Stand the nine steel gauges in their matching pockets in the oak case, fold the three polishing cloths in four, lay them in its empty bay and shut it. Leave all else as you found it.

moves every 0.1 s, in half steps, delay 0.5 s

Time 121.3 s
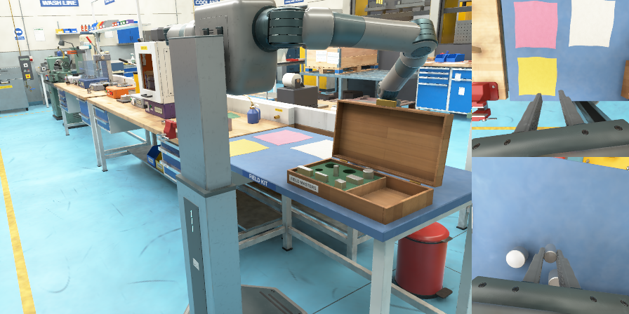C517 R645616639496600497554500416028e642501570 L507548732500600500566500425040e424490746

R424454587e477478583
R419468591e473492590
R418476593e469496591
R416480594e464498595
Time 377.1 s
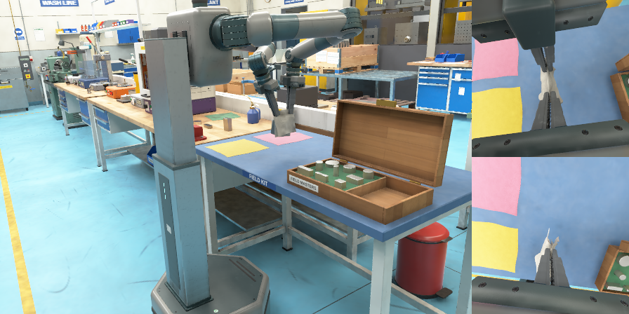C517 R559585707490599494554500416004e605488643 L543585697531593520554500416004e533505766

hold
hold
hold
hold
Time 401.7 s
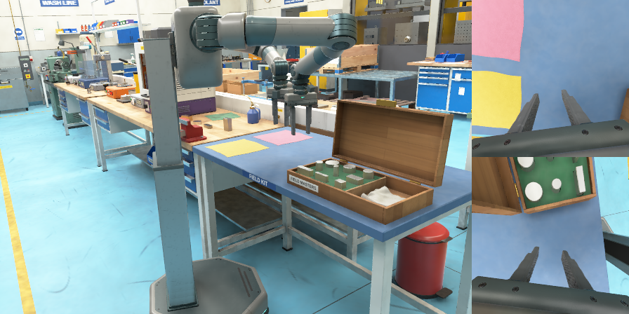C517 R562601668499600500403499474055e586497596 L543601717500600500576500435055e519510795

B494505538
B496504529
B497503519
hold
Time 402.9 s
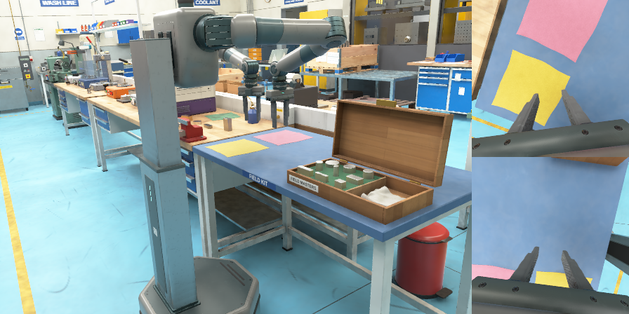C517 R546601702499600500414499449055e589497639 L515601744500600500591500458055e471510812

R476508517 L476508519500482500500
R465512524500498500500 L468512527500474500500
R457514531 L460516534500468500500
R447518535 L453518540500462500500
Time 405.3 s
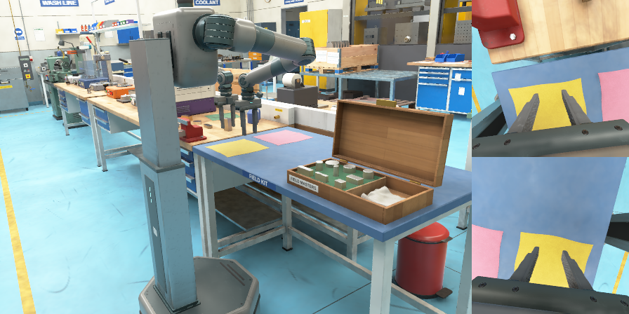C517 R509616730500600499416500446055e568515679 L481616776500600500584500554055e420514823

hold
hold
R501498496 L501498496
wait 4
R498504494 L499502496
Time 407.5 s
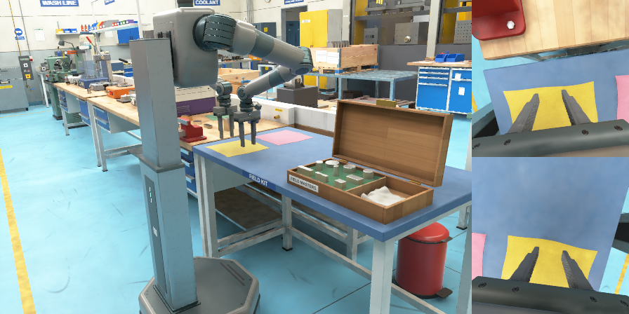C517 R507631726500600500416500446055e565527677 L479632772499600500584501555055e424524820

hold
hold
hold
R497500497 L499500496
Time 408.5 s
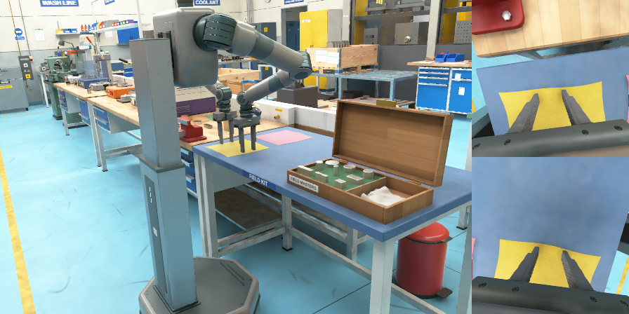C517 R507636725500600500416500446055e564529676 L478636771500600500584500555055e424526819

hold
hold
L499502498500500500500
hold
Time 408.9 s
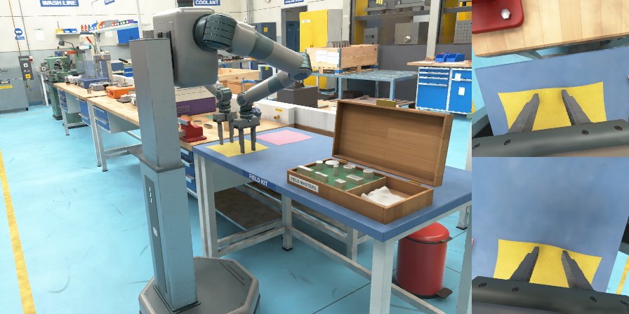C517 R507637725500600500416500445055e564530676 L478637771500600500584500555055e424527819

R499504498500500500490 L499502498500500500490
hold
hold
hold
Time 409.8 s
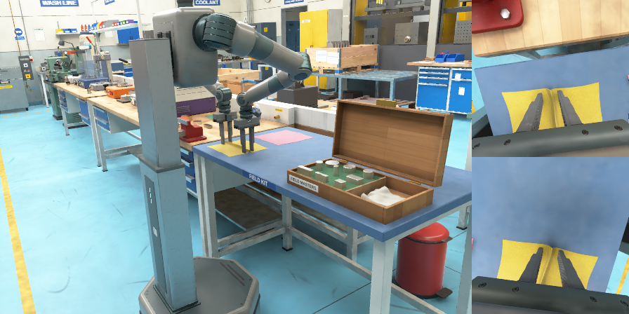C517 R507637725500600500416500445036e564530676 L479637771500600500584500555036e424527819

hold
R499502496500500500495 L498502499500500500495
R499504496500500500495 L498504499500500500495
hold
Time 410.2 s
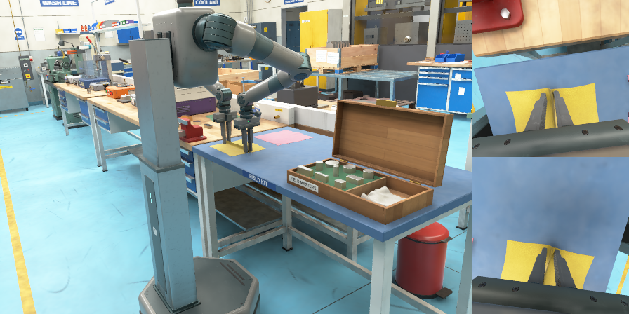C517 R507637725500600500416500445017e564530676 L479637771500600500584500554018e424527819

R501504496 L497502497
hold
R501504496500500500490
hold
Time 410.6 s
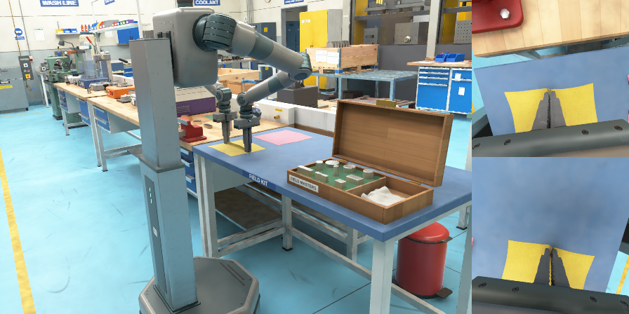C517 R507637725500600500416500445004e564530676 L479637771500600500584500554003e424527819

L498504499
hold
hold
L498502499
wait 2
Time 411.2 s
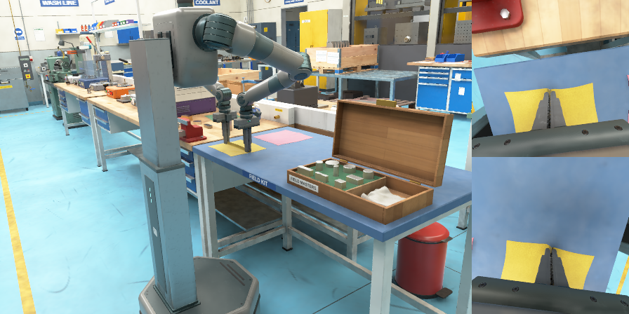C517 R507637725500600500416500445003e564530676 L479637771500600500584500554003e424527819

hold
L498504499
hold
hold
L498502499
hold
hold
L498504499
hold
hold
L498502499
hold
hold
L498504499
hold
hold
L498502499
hold
hold
L498504499
hold
hold
L498502499
hold
hold
L498504499
hold
hold
L498502499
hold
hold
L498504499
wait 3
L498502499
hold
R501506496
L498504499
R501504496
hold
hold
R501500496 L498500499
R501494498 L498494499
R501484498 L499484498
R501474498 L499472498
R499460498 L501458498
R501448498 L501448498
R501438498 L502438499
R506428498 L504428499
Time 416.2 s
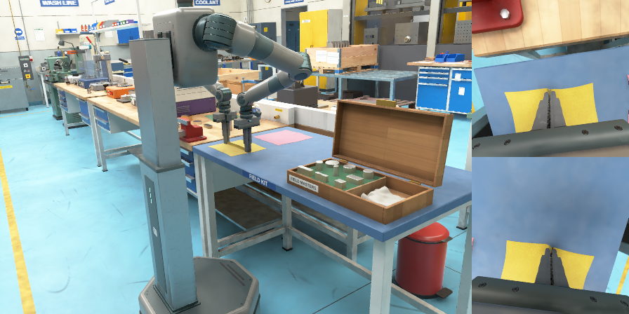C517 R507637725500600500416500445003e565530676 L479637771500600500584500554003e424527819

R508422498 L508420500
R512416497e521438500 L510416497
R515414494 L515414496e507458511
R521416492 L521416492
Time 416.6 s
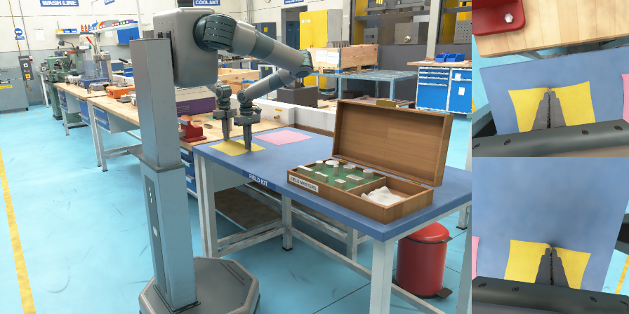C517 R507631725500600500416500445003e566525676 L479631771500600500584500554003e422523820

R533424485 L533424485
R548436477 L546436477
R562456469 L559456467
R570474460 L570474462
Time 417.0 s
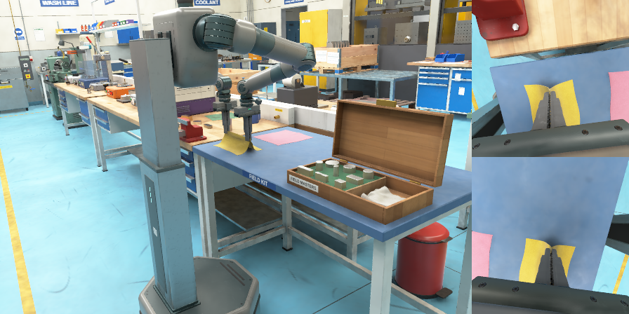C517 R509618725500600500416500445003e570517676 L481617771500600500584500554003e421518822

R573488457 L573488457
R575494455 L575494457
R575498457 L577496456e597512482
R575500455 L575498455e596512478
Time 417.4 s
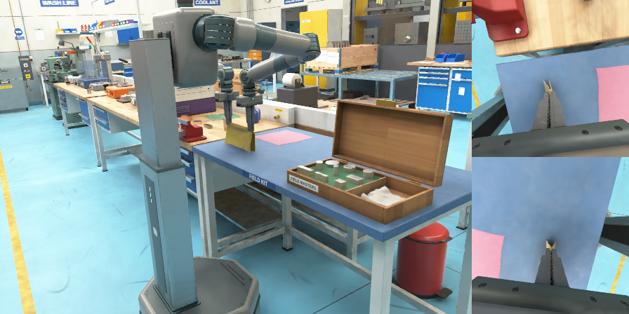C517 R515607723500600500416500445003e575508671 L487607769500600500584500554003e427514823

R575500455 L577498454e593510477
R577500454 L577500454e592514471
R577500454 L577500454e589512469
R577500454 L577500454
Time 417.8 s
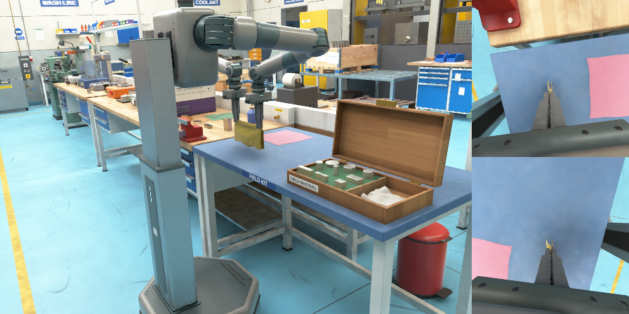C517 R525606717500600500416500445003e581505660 L497606763500600500584500554003e441516821

R577500454e521482432 L575498457
R577500454e520480430 L575498457
R577498454e517480433 L575498457
R575498457 L575500455
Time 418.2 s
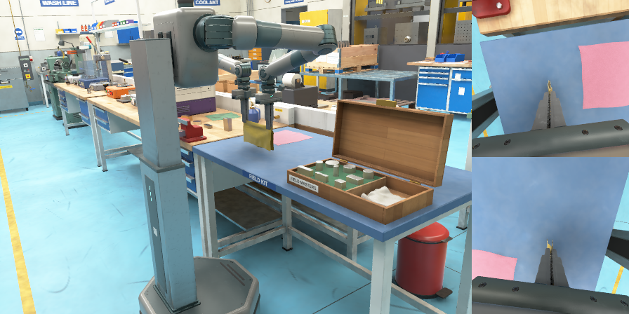C517 R537606711500600500416500445003e586503649 L509606757500600500584500554003e455518817

R573498457 L573498457
R571500458 L571498458
R564500462 L564498462
R557500466 L557500466
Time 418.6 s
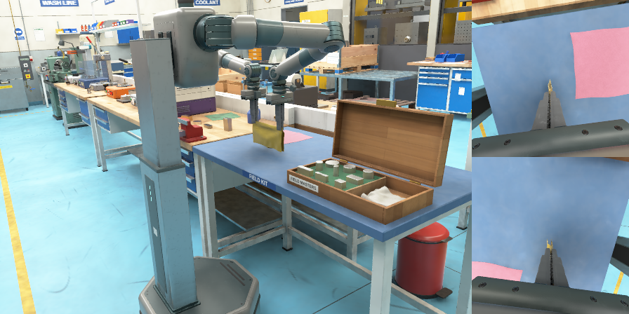C517 R549606704500600500416500445003e589500638 L521606750500600500584500554003e468519811

R546498473499500498500 L546500473
R537498477 L537498477
R526498482 L527498484
R518498489 L518498489
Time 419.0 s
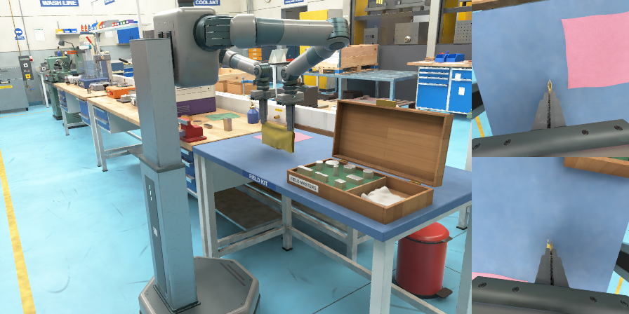C517 R561606698500600500416500445003e591498628 L532606743500600500584500554003e479520805

R511498493 L511498493
hold
hold
hold
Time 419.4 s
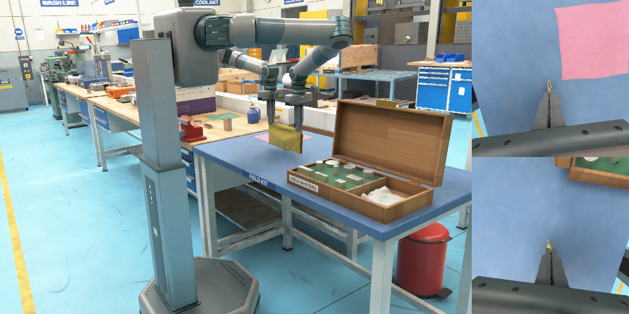C517 R568606693500600500416500445003e592497623 L540606739500600500584500554003e485521801

hold
hold
hold
R496498501 L496500501
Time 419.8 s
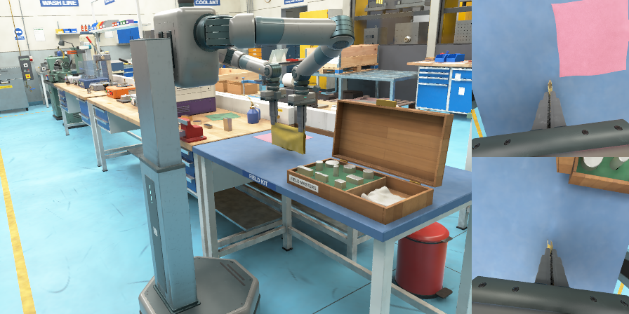C517 R570606692500600500416500445003e592497621 L542606738500600500584500554003e486521800

hold
hold
L496498501
R496500499 L496500499
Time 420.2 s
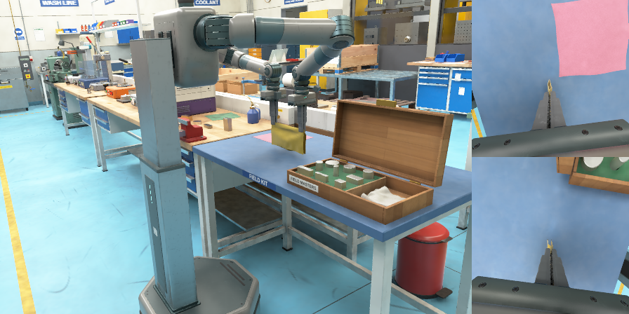C517 R570606692500600500416500445003e592497621 L542606738500600500584500554003e486521800

R495502497 L493502498
R490508494501500498500 L490506494501500498500
R485514492503500497500 L485512492503500495500
R480520487505500495500e499512498 L480520487505500495500
R472528483506500492500 L473528485506500492500
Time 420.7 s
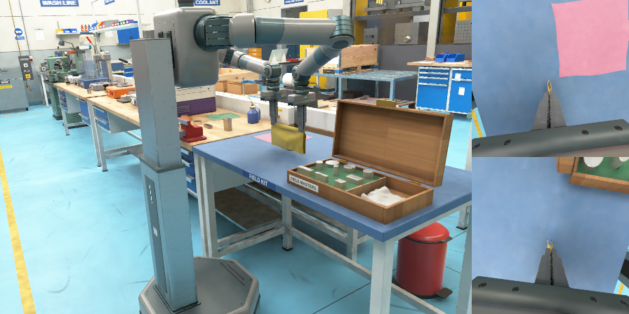C517 R570606692500600500416500445003e592497622 L542606738500600500584500554003e486521800

R468532480506500490500 L468532480506500490500
R463532477508500490500 L463532477508500490500
R462530475507500488500 L462528475507500488500
R460528474509500487500 L460526474509500487500
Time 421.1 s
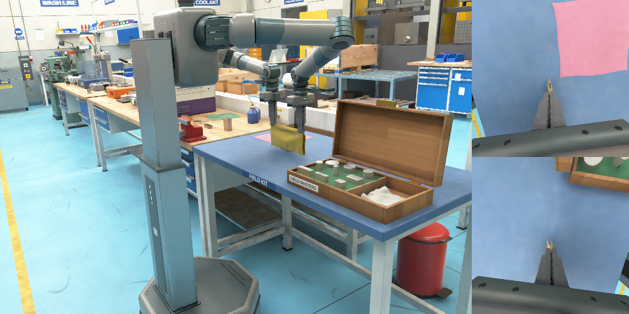C517 R569608692502600501416502445003e592498621 L540608737502600501584498554003e485523800

R457526472509500487500 L457524472508500485500
R457522472508500485500 L457522472510500485500e495528491
R455520473510500485500 L455520473510500485500
R457520472510500485500 L457520472510500485500
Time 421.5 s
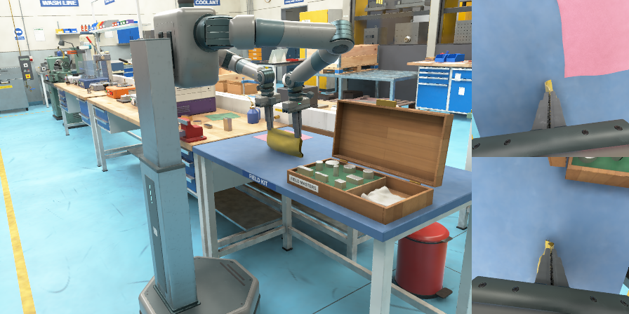C517 R564613688507600505417509445003e592503620 L535613734507600505584492554003e484527799

R460522474510500485500 L458520474510500485500
R460522476510500485500 L460522474510500485500
R463522477510500483500 L463522477510500485500
R465522478512500482500 L465524478510500485500
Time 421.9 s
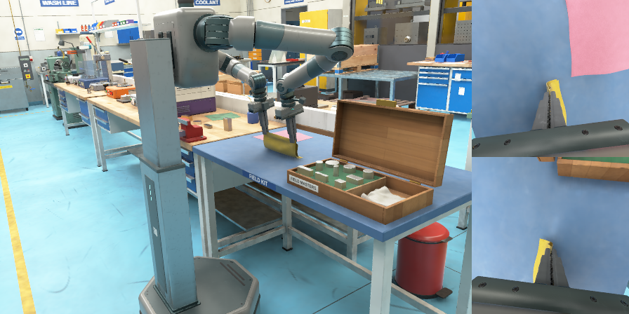C517 R558617684515599509418517446003e591509618 L529617730515598509583482554003e483532798

R468524480512500482500e478574481 L468524480510500485500
R468524482512500484500e472580474 L468524480510500485500
R470526481510502485500 L470524481512500482500
R470524481510502485500 L469524479510500483500
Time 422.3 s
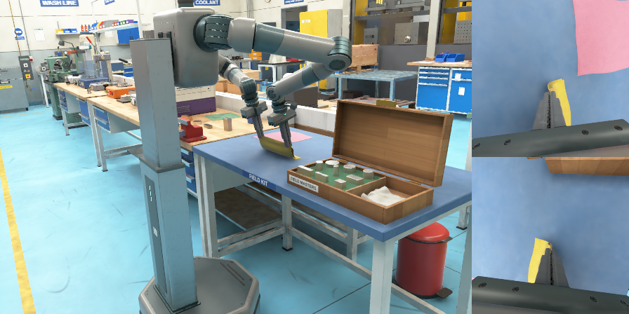C517 R552621680522596515420527447003e589518616 L523621726523596515581473552003e482538795

R470526481510500483500e471570483 L472524481510500483500
R470526481512500482500e463576473 L470524481510500485500e506534467
R470526481512500482500e460578467 L470524481510498485500e540508458
R470524481512500482500e457576464 L469524479510500485500e586474441
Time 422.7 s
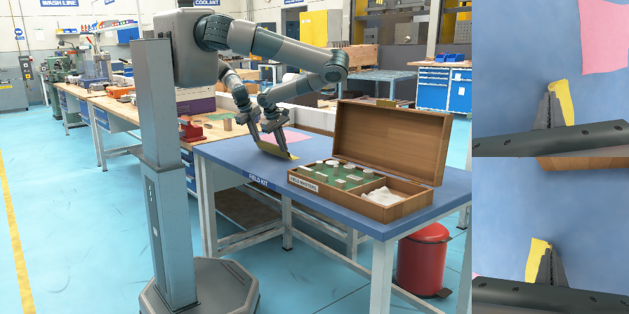C517 R547625677532593521423538449003e585530613 L518625723532593521578462550003e481545791

R472524481510500485500e455570465 L472524481510500485500e609454429
R475522484508500485500e458562466 L475522484511500487500e609456422
R480518487507500488500e465550470 L479516491509500489500e584466429
R485512492506500490500 L484510496506498492500e556478447
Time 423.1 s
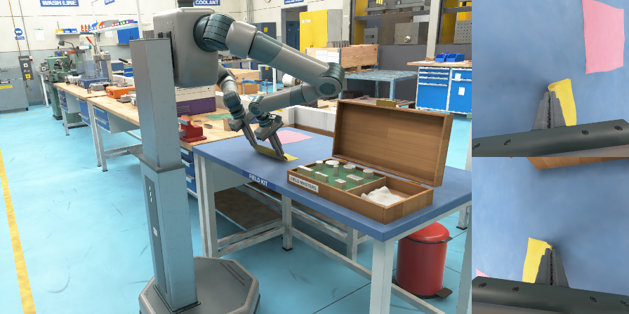C517 R542630674540588526426547452003e580541610 L513629720539588526574453548003e481551786

R488506495 L489506499e531488469
L491504498501500498500e516494483
hold
hold
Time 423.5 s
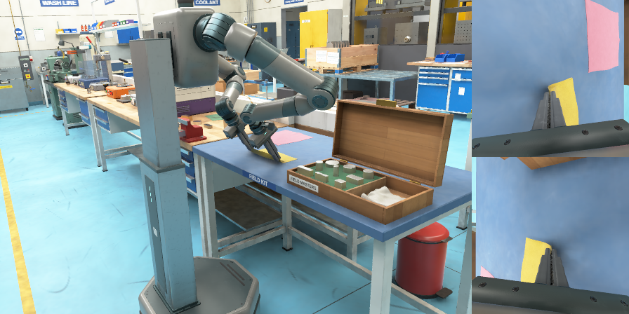C517 R539633672546584530430555454003e573551605 L510632717546584530570445545003e497546774

L498498501
hold
hold
R498496499502500499513 L498496501500500500513
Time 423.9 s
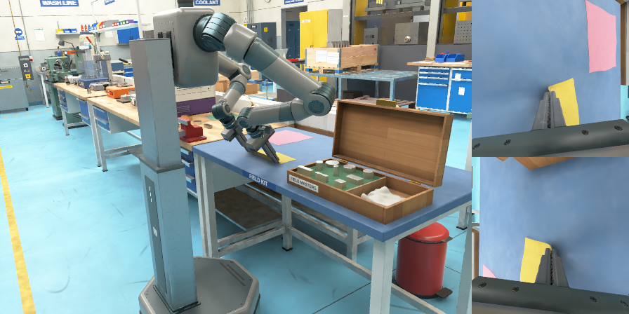C517 R538634671547583531431556455003e572554604 L509633717547583531569444545003e501544770

R498492499 L498492501
hold
R498494501500500500500
hold
hold
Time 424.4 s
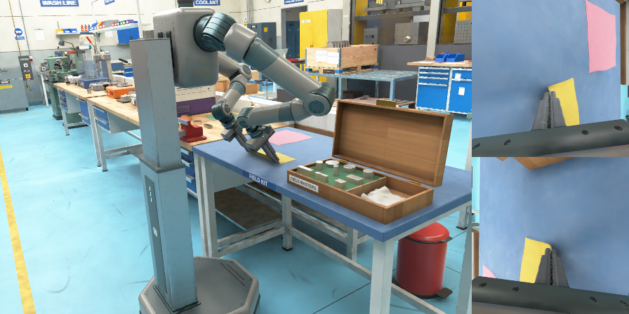C517 R538634671547583531431556455007e571554604 L509633717547583531569443545007e501544770

hold
hold
hold
R496496499498500501500 L495496497499500502500
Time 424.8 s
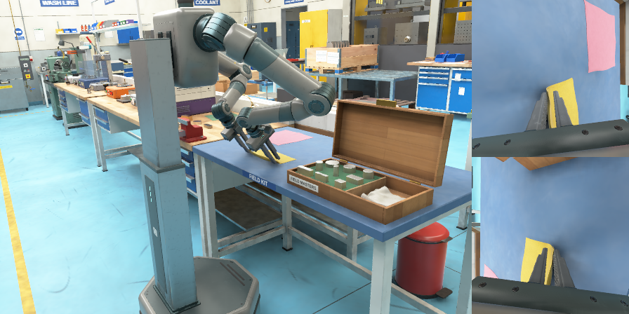C517 R538633671547582531431557455016e572554603 L509632717547583531569444545016e501544770

R493494496497500505500 L491494496497500505500
R488492493492500510500 L488492493494498510500
R483488490490500515500 L483488490490498515500
R476482488487500520500 L478484487487500520500
R473476485484500525500 L472478487482500526500
R474468488479500531500 L469470494479500531500
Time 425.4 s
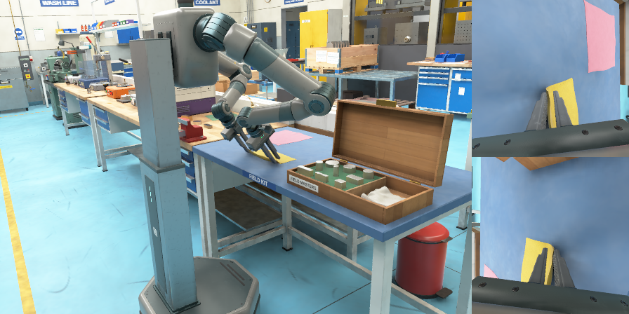C517 R538633671547583531431556455016e572554603 L509632717547583530570444545016e501544770

R477460492476500534500 L470460504476500534500
R484450502475500536500 L471450516477500535500e470420589
R486444510475500536503 L474444526477500537503e456420597
R494446516476492534500 L480444526480508534500e461418583
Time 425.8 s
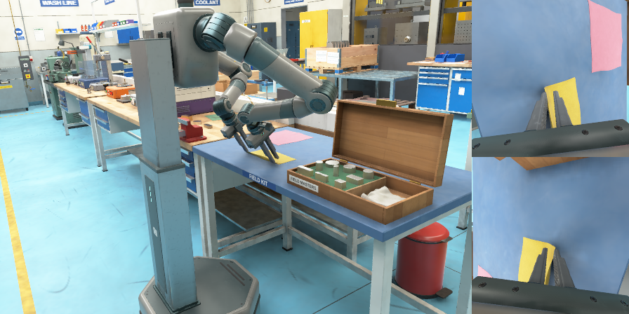C517 R535631670540588526426548452016e574550603 L507630715540588527574452548016e501540774

R500452523481484530504 L485450521487516528500
R507468527485474523500 L491466511495528520500
R514482529492466515504e526438526 L496482499503536512505
R519494530494460510500 L500494494510540506500
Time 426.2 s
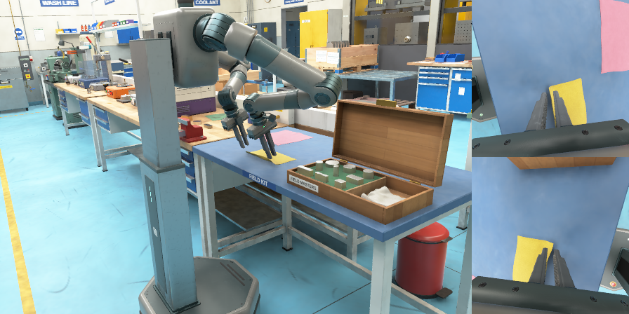C517 R532624669521597514419525447019e580541605 L502624717521597515581475553019e497529786

R521500532498456507503 L504498491513542501503
R522502533498456507500 L504500493513542501500e529496471
R522502533500456506504 L504500493513544501503e518510476
R522502533499456504500 L504500491513544501500
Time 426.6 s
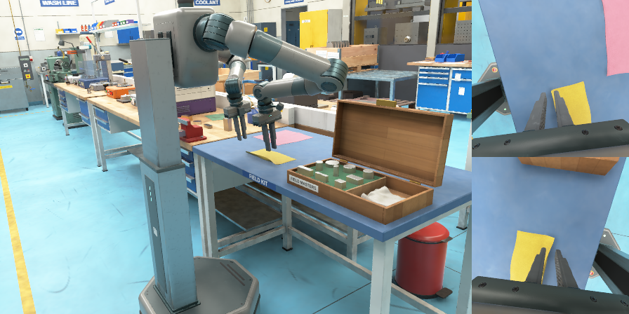C517 R533619673507600506423509437027e585531609 L500618719509599508589488544024e496519792

R522502533499456504504 L504500491513544501503
R519502532499454504500 L504500491513544501500
R522502533500454506504 L504500491513544501503e525496470
R523504531498456507500 L504500491513542501500e522498473
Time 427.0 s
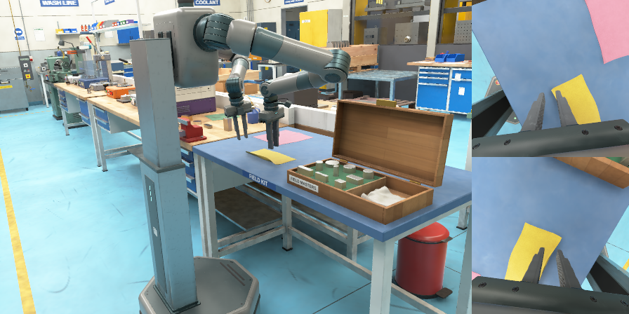C517 R536619677502600505438506422034e587524613 L501618718511599512596487525030e501518787

R523502531498456507504 L504498491513542501503e515506477
R521502532497456505500 L506498490512542499500e518502474
R522502533499456504504 L504500491513544501503e520498474
R522502533499456504500 L503500489513544501500e517502479
